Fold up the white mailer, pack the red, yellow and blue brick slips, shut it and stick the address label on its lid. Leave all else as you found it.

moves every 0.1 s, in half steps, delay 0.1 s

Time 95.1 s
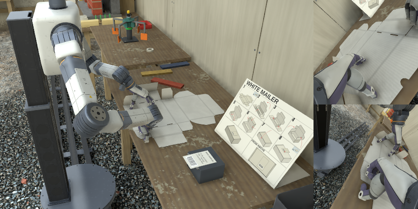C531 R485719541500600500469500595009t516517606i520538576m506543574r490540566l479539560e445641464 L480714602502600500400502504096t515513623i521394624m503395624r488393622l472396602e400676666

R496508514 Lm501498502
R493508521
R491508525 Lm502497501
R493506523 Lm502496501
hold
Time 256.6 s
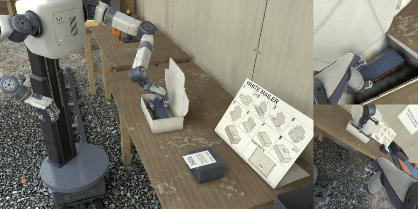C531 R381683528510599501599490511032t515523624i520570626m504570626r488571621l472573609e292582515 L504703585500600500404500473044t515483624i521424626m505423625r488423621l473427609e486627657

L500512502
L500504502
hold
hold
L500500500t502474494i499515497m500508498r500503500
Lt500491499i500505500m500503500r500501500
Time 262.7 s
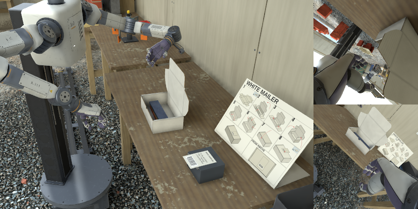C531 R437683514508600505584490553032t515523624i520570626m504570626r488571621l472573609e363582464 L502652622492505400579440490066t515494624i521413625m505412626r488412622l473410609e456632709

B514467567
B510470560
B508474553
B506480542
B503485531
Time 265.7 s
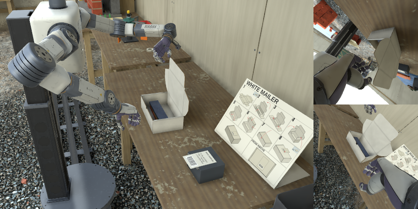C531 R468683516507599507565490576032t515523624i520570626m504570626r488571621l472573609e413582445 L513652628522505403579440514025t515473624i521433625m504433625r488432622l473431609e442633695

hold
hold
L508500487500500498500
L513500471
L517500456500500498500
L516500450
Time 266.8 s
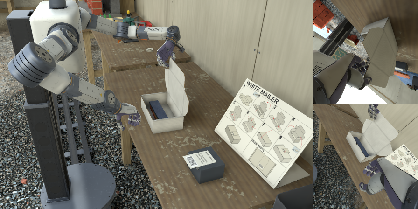C531 R468683516507599507565490576032t515523624i520570626m504570626r488571621l472573609e413582445 L518652615522505403576437514025t515473624i521433625m504433625r488432622l473431609e448634688

L478502497514500447500
L478502495517500446500e457498541
L481504494517500446500e457498539
L483504494517500446500t499499500e458500535
L482508496514500447500e458506529
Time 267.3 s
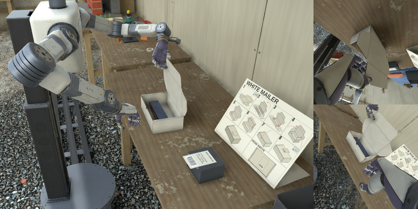C531 R468683516507599507565490576032t515523624i520570626m504570626r488571621l472573609e413582445 L514652613525507403543410505025t516474624i521433626m504433625r488432622l473431609e438634698

L482510496514500447500
L484512496516500448500t496497500
L484512496516500448500
L486512496516500448500t493495499
L487514494517500446500
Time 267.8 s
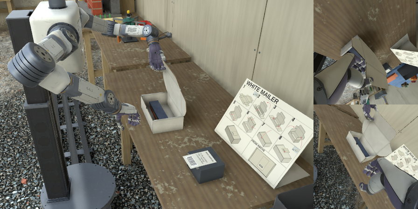C531 R468682516507599507565490576032t515523624i520570626m504570626r488571621l472573609e413582445 L509654612528507404499400493027t519476625i520434625m504433625r488432622l473431609e428636704

L487514494517500446500t491494499
L486518496517500446500t490494499i502500500
L486520496517498446500t490493498
L486522496517498446500t490494498
L487522494517498446500t490494498
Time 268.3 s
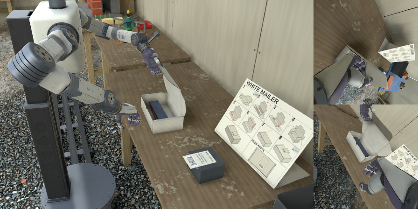C531 R468683516507599507565490576032t515523624i520570626m504570626r488571621l472573609e413582445 L505657611530505405451415480026t517474625i521433626m504433625r488432622l473431609e418640707

L487522494520494448500i501502499
L487522494522486450500t492495498
L487522494522482450500i501503499
L489522495522478450500e422590430
L491524495520478450500e416592413
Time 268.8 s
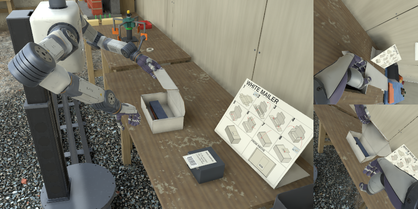C531 R468683516507599507565490576032t515523624i520570626m504570626r488571621l472573609e413582445 L502662609538505408423447465024t514471624i521431625m504433625r488432622l473431609e404655701

L494522497518476450500i501505499
L494524497516476450500t495499499i501506499
L494524497514476449500i501507499
L496526498514476449500t496500500i501508499
L496528500512478449500
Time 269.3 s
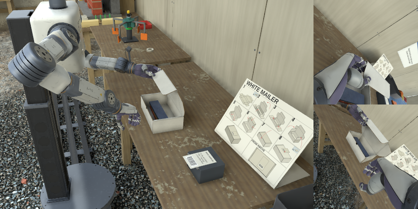C531 R468683516507599507565490576032t515523624i520570626m504570626r488571621l472573609e413582445 L500667609555498416417488446024t513471623i521430626m504433625r488432622l473431609e382675675

L496528498509482457500i500508498
L496524498508486467500t496499500i500508498
L498514498504490480500t496500500i500508498
hold
Lt496501500i499507498
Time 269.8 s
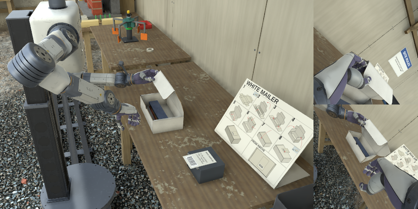C531 R468683516507599507565490576032t515523624i520570626m504570626r488571621l472573609e413582445 L499671609562485423425518436022t514471624i522433626m504434625r488432622l473431609e371681634

Lt496501500i499507498m500498500
Lt496501500
hold
Lt496502500
L501498506499502508500t496506500i500501499m500493501r500497500l500496500
L500492518496506520500t496507500i500500499m500492501
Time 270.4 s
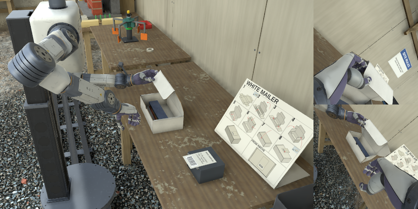C531 R468683516507599507565490576032t515523624i520570626m504570626r488571621l472573609e413582445 L499671609563485424426518435023t515472624i521435625m504434625r488432622l473431609e371681632

L498486532492508533500t497507500m500492501
L495482542489510543500i500499500
L492480549486510549500i500498500m500501500e537448716
L489478555485512555500t500498500i500497501m500503500e552422708
L489478561483516556500t502497500i500497501
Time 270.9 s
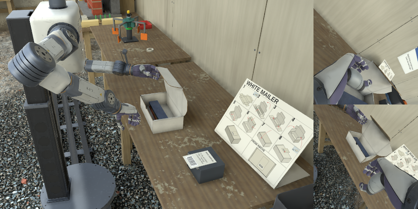C531 R468682516507600507565490576032t515523624i520570626m504570626r488571621l472573609e413582445 L498668617560498420420487441035t512480624i521432624m504427626r488429622l473427609e374676669

L486480567486516551500t503497500
R502500500 L488486571489512539500
R517496506504502504500 L492490564497514526500
R537492510507504509500 L498490552504518515500
R547488514509506513500 L506494533511518505500
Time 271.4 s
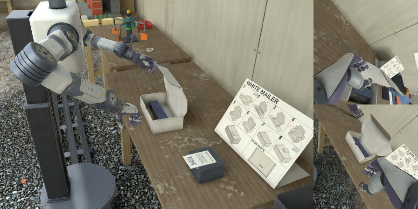C531 R470682517505599509565490575032t515523624i520570626m504570626r488571621l472573609e414582445 L495664633548510413424456453032t515477624i521430625m504429626r488429622l473427609e385650707

R545488513507506511500e551488512 L512496516512514499500
R541488513507506509500e549484514 L514496504512512497500
R541488515507506509500e552482516 L510494499512512497500
R541488513507504509500e537500510 L510494499512512497500
R542488517509504509500 L514496500512510497500e523482509
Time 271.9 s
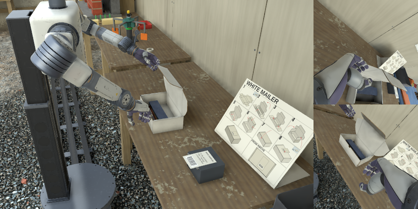C531 R480679520496599515570492571032t515523624i520570626m504570626r488571621l472573609e428578449 L497663635538519409418461458032t515477624i521430625m504429626r488429622l473427609e392635716

R554482522513506512500 L518494500517514496500e529478508
R575470531516508518500 L522488501523522495500e541464511
R594460537517512524500 L530484504529528493500
R608454539519514526500e514710518 L536482504533530492500
R613452536519514526500e546696550 L540484505535530492500
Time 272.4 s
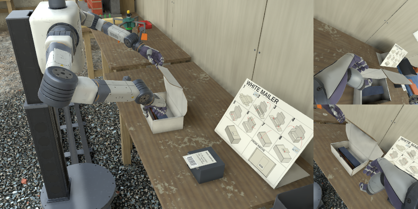C531 R497672528484595527575494565032t515523624i520570626m504570626r488571621l472573609e428600446 L502662636524534409410472466032t515477624i521430625m504429626r488429622l473427609e401627718

R616452538521514529500 L540486501537532492500
R620458542521514531500 L540490499537536492500
R623466547523514531500 L541494497539538491500
R623476551523514531500 L539496495539538491500
R605488547519512526500 L531498494533532492500
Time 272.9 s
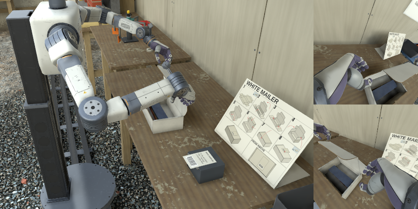C531 R523662536467583545582502557032t515523624i520570626m504570626r488571621l472573609e448635463 L510660636504558419402485484032t515477624i521430625m504429626r488429622l473427609e416617717

R582496540514510520500 L523498495527524493500
R546500524507508511500 L512500497515514496500
R517498510
hold
R498500498500500498500
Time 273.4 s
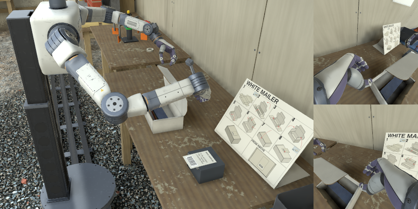C531 R540660545459572556585509551032t515523624i520570626m504570626r488571621l472573609e463639479 L515660636494572431400491500032t515477624i521430625m504429626r488429622l473427609e424616714

R500502498
L500500500
R498506504t500503501i501493500m500494500r500496500l500495500 L497506494t500495500i500505500m500506500r500505500l500505500
R486518512500500498500 L492518481502498498500
R477530521500498496500t500504500i500493499m500494499r500496500l500495500 L490530469502498496500t500495500i500505500m500506500r500505500l500505500
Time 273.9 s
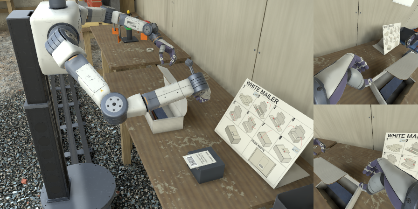C531 R540661545459572556586509551027t515525625i521566626m504567626r488569621l472570609e463639479 L515661635494572431400492500027t515475624i521433625m504432626r488432622l473430609e424616714

R475534525502498496500t500506500i500493500m500494500r500496500l500495500 L488534464t500495500i500505500m500506500r500506500l500505500
R477532523502498496500t500506500i500494500m500495500r500496500l500495500 L490532467500498496500t500496500i500505500m500506500r500505500l500505500
R482526520i500494500m500495500r500496500l500495500 L491526473500498496500t500496500i500505500m500506500r500506500l500506500
R488518513500500498500t500505500i500493500m500494500r500496500l500495500 L494518481t500495500i500505500m500506500r500506500l500506500
R493510507500500498500t500506500i500494500m500494500r500496500l500495500 Lt500495500i500505500m500506500r500506500l500506500
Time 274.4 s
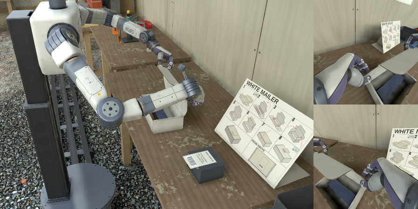C531 R535668551461573556585506552011t515532625i521556626m504559625r488563621l472562609e459644478 L512668627497573432400495498012t515468624i521440626m504442626r488441622l473438610e426620712

Rt500506500i500495500m500494500r500496500l500495500 Lt500495500i500506500m500506499r500506500l500506500
Rt499506499m500495499r500496500l501495500 L500500500t500495500i500506500m500505499r500506500l500506500
Rt500506498i499494498m500499499r500488500l501491500 Lt500495500i500505500
Rt502519493i499488495m501497498r500489500 Lt500494498i500504498r500505499l500506500
Rt503530486i498483492m501494497 Lt502482492i499509495m500504497
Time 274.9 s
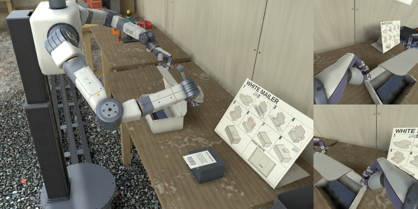C531 R534669551461573556585505552000t515536625i521551626m504552625r487552622l472552610e458644478 L512669627498573432400495498001t515463625i521447626m504448626r488449622l472447610e426621712

R500500500t504533483i498482491m501493496 Lt503471485i499515492m501507495
R496500500500504498500t504535483i497481491m500493497r501496498 L496500500500496498500t504468483i499517492m501508495r501504498
R488500497502512496500r501495498 L490502499501488494500t504469484m501508496
R479504493505524493500i497479490 L479504493501478490500
R471506491509534489500r501496498 L469506490499466488500e452566494
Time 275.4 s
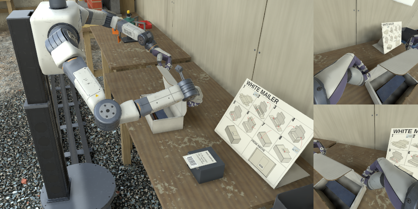C531 R533669551466573559588503547000t516539624i521552626m504550624r488548622l473549609e456645476 L511669626503573432400498493000t516460624i517448625m504449624r488451621l472451610e425622712

R465508490510540487500 L465508488498458486500t503470485e443588485
R463508492512544487500 L465508488498454484500
R464510494511546489500 L469508486498454484500
R470508498511546495500 L475508487495452489500
R473506505510546499500 L480506485491452493500
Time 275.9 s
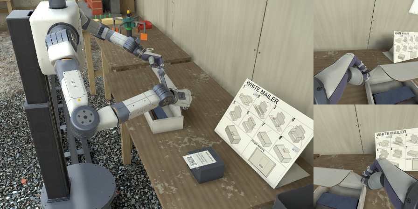C531 R527670549497570571599490514000t516538624i522551626m504550625r488549622l473549609e438645465 L505670624535570438409510460000t515461624i517448625m505448625r488451622l472451610e413640709

R475506509512546503500 L484506484488450497500
R477506511512546503500 L484506482488452497500e502572436
R476506513512548503500 L486504480488452499500e508568429
R478506516512550503500 L488504478488452499500t503470485i503518492e512568419
R480506518511550505500 L491504477488452499500e513566409
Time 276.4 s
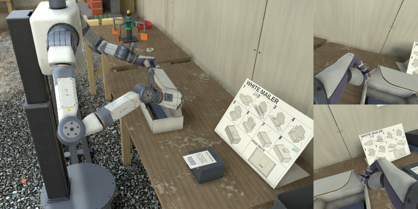C531 R523671550525564573596492474000t516539624i522552626m504550625r488548622l473549609e423659471 L502671621560564452433508426000t515460623i517448625m505448625r488451621l472451610e410658695

R480506518511548505500t503532484i497477489m501492496 L491504475488452497500e516560403
R482506518511546505500 L491504473488452497500e518552399
R480508520512546503500 L491506471488452497500e516546399
R473512521512548499500e439542624 L488512468489454493500
R467518520514546498500e436526599 L482516466491454489500e487544388
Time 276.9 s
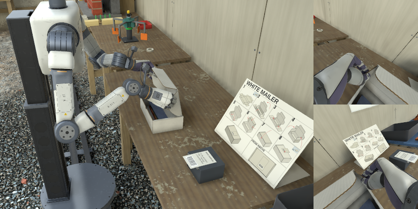C531 R519672553552558563578498438000t516539624i521552626m504550625r488548621l473549609e409677499 L501672617578558475468502405000t515460623i518447625m505448625r488451621l472451610e413672673

R463524520515542494500e440512567 L478522463491458487500e475540390
R462530514513534491500e442500531 L474530465494466485500
R457542505512520485500e439488485 L465542470500482482500
R456554499510506481500e434480460 L460552477504496480500
R458564497509498479500e434476460 L462562481507502479500
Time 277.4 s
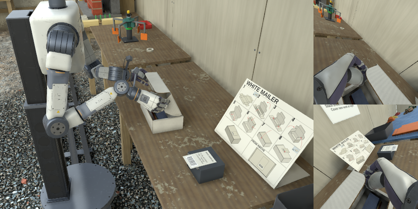C531 R511677554573546550557499418000t516539624i521552626m504551625r488547621l473549609e394680512 L494677612589545497496501400000t516460624i518447625m505448625r488452621l472451610e408679653

R468564498506496481500e446480478 L470562484506502481500
R476556501506496485500i498476489m501491495e459484491 L477554487504502484500t501471486i501519491r500502499
R485544504505498489500e476492495 L487542488503504490500
R493528507502498496500 L495526491
Rm499490494r500499499 Li499518491
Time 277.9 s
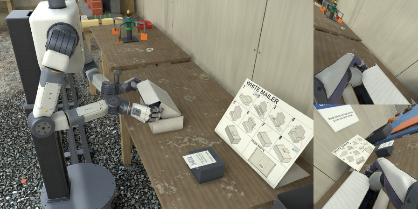C531 R504687552579530553557494418000t517539624i521553626m506551625r488547621l473549609e381675507 L487687610595530498496506400000t517460624i521446626m505448625r488453621l472451610e401680655

hold
hold
Rt501527487i498479491m501493496 L502508496t499472485i501521490m500509495
Rt500512496i499491497m501497499r500499500
Rt500499500i500501500m501501500r500501500l500501500
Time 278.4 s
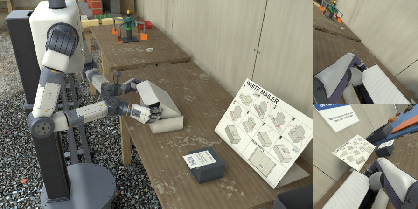C531 R504687552579530553557494418000t517539624i521553626m502550624r488547620l473549609e381675507 L487688610595530498495507400000t517460624i520446625m504448625r488453621l473451610e400680655

Rt500497500i501505501m500503500r500503500l500503500 Lt497472485i499518492m501508496
R501508508t499496500i500507501m500505500r500505500l500505500
Rt498486500i500516499m500513500r500514501l500517501
Rt498471499i499526497m500522501r500525502l500526500 Lt496472486i502522490m500509496
Rt498458497i500540492m499533501r498535501l500532500
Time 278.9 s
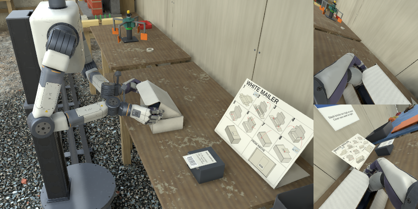C531 R504688553578531554558494419018t516529625i521564628m503560624r488557621l472561610e381675506 L487688610595530498495506400000t518459624i517447625m505448625r488453621l473451610e400680655

Rt499449492i500536498m501534501r500539500l499532495
Rt501458489i500525499m501525501r500531499l500522494 Lt495472485i500519491
Rt499474489i500509500m501519499r501518499l501512495
Rt500483491i500501500r500508499l500507496
Rt500491494l499506497 L503506494500502502500
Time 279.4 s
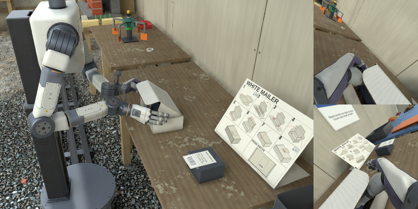C531 R504688553578532554558494419096t515473616i521606624m503603626r487605622l473600605e381675506 L487688610595531498496506400000t518460624i520447625m504449625r488453620l473451610e400680655

Rt501500500
Rt500506503 Lt494472485
Rt500510506
Rt500511505
R491498493t502510505 Lt493472485r500501500
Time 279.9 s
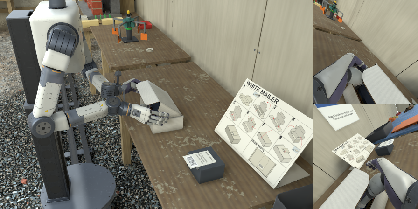C531 R504688553578532554558494419096t515476618i521606624m503606625r487607621l471604602e381675507 L487688610595531498496506400000t518460624i520447625m504449625r488453620l473451610e400680655

R478492481t500509504
R464484464491492505500t500508503
R460480451480480512500t499505501
R485478456469468521500e553438341
R521480472461458526500t499500500e625428326 Lt492472485
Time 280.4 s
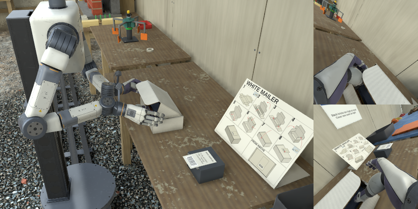C531 R497686546572540557565491424096t516488623i521606624m503607625r487607621l471605602e377670496 L487688610595531498496506400000t518460624i520447625m504449625r488453621l473451610e400680655

R550474488454452529500e681414334
R559464495452450531500
R552450502452452533500
R543440509452452533500e661398447
R527442525452454531500t502500500 Lt491472485
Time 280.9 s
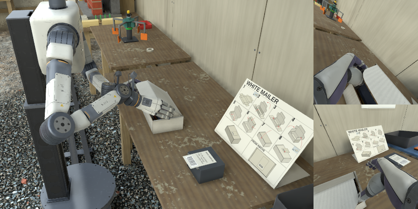C531 R505679544538572557589487456096t514488623i521606624m503607625r487607621l471605602e415648460 L488688609595531498496506400000t517460624i520447625m504449625r488453621l473451610e400681655

R510450548454454531500
R495464574454452531500t504499500
R484480599454450533500t507497500
R480494620454450533500t513497500 Lt490473485m500507496r500502499
R478502636454450533500
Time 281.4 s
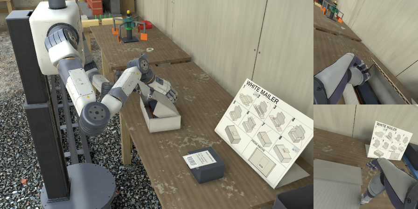C531 R505670556494597525600506501096t499486620i521606624m503607625r487607621l471605602e446643467 L487687610595530499497506400000t518458623i520444626m504449625r488454621l473451610e401680655

R480508633458458529500t523503504
R484514617465466524500t530506506 Lt501475486m501507496r500501500
R487526579474480515500t527505505 Li501526490m502508496
R486534533487490507500t502501501 Lt503473485i500520492
R486538502t494500500
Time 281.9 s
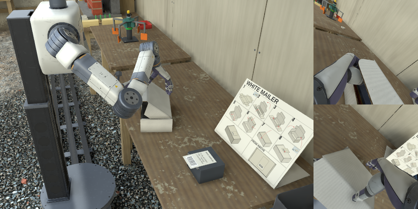C531 R501674580472595490591530527096t523488623i521606624m503607625r487607621l471605602e472647500 L488688610595532498496506400000t519457622i517444626m504449624r488455620l473451610e400681655

R489532495502502500500
R495522495t496500500
R498512500
Rt498503501
hold
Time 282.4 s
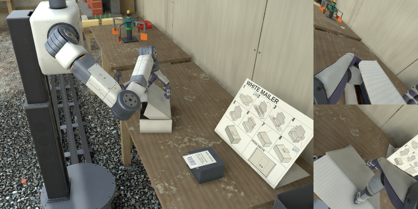C531 R499679579471595490591531526096t515485622i521606624m503607625r487607621l471605602e470649500 L488689609595532497495506400000t521457623i524443627m505449625r488456620l475452609e400681655

Rt499505501
Lt498480491i497513495m500506497l499499500
Rt499505502 Lt499494498i499504499m500502499l499500500
Rt499506502 Lt500501500i501499500m500499500r500499500l500499500
Lt500503500i501497500m500497500r500496500l500497500
Rt499507502 Lt500505500i501494499m500493500r500493500l500493501
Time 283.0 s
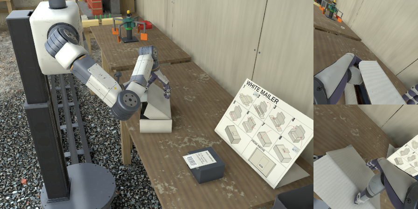C531 R499679579470595490591531526096t515485622i521606624m503607625r487607621l471605602e470649501 L488689609595531497495506400000t521458623i523442627m505448625r488456620l474451609e400681655

Lt497515501i499487500m500484501r498477503l499479501
Rt499508502 Lt495518501i499487499m500486500r499481502l498485500
Lt494517500i498495499m500492500r499485501
Rt499508502 Lt495511500i498502499m500499500r501492499l500495499
Lt496506500r501496499l499494499
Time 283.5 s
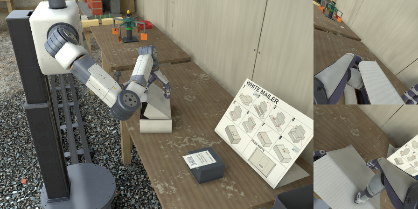C531 R499679579470595490591531526096t515486622i521606624m503607625r487607621l471605602e470649501 L487688609595531497495506400031t516477624i522429626m505432625r487433622l473434610e400680655

Lt500494500r501501500l499497500
Rt500509502 Lt502482498i500505499m500502499
Lt504473494i499510497m500505498r500506500l500505500
Lt504473491i499513496m500506497
Rt499508502 Lt502487496i500508498m500503499
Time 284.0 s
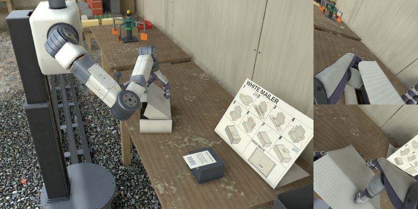C531 R499679579470595490591531526096t515487622i521606624m503607625r487607621l471605602e470649500 L487689609595531497495506400016t515465622i521434625m505434624r488432622l472430609e400680655

Rt499507501 Lt500500501i500503499m500501500r500504500l500501500
Rt499505501 L498498500t499507503i500501500m500500501
L484494500t500508503r500504500e474504495
L469490504500502504500t500508503i500500501m500500501e448506498
L459486523501512508500t500506503i500499501m500499501e425500523
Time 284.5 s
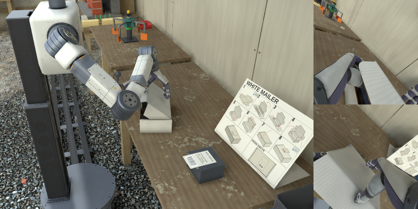C531 R499679579470595490591532526096t515487622i521606624m503607625r487607621l471605602e470649500 L487688609595531497495506400007t515460621i521437624m505437624r488439622l473433609e399681655

L461484544504524515500t500505502e430486566
Rt498505501 L477484556510538521500t500510502i500496501m499496501r500492500l500497500
L497488556511548527500
L523492545512554532500
L538496535514560534500i500499500e535432625
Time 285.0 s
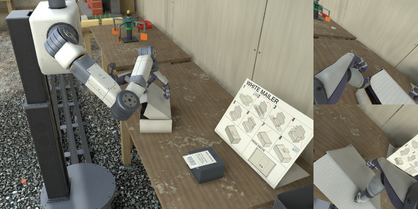C531 R498679579471595490591531526096t515488623i521606624m503607625r487607621l471605602e470649500 L479685618587545478471509405023t515472624i521434626m504434625r488434621l473431609e386676672

L547498526514562534500e555422617
L550498524514562534500e564412608
L554500521514562534500e568408593
L557502515517562530500e572410573
L566506502518566518500
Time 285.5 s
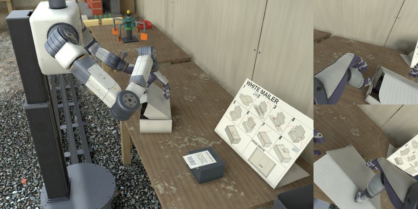C531 R498679579471595490591531526096t515489623i521606624m503607625r487607621l471605602e470649500 L487685623555567451430506429026t515474625i521433626m504433625r488432621l473430609e399657699

L574508491520568504500
L583508484519570496500
L587506476519570494500
L588504470519566494500e620420492
L583502466519562494500
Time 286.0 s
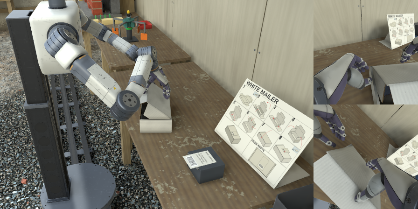C531 R498679579471595490591531526096t515489623i521606624m503607625r487607621l471605602e470649500 L505687621515581443401507485026t515474625i521433626m504433625r488432621l473430609e419640706

L570504466517554494500
L554508468513544495500
L544512471512538497500e582436455
L542512471513536495500e562474451
L539518460513542495500e543528443
